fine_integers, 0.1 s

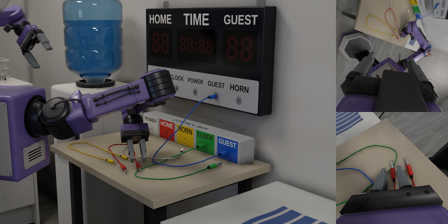R 312 -386 836, -63 -36 -69, -50 87 0, 30. L 464 60 1150, -22 -67 -71, -19 -69 70, 94. Camera -1030 -910 1305, 93 29 -21, 30 -95 0
31183,-38594,83627,6063,-22632,2572,2962,46447,6004,115032,23473,-3285,-1685,9400

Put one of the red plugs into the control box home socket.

31281,-38573,82121,6115,-22717,2570,2962,46432,6009,115015,23472,-3295,-1689,9400
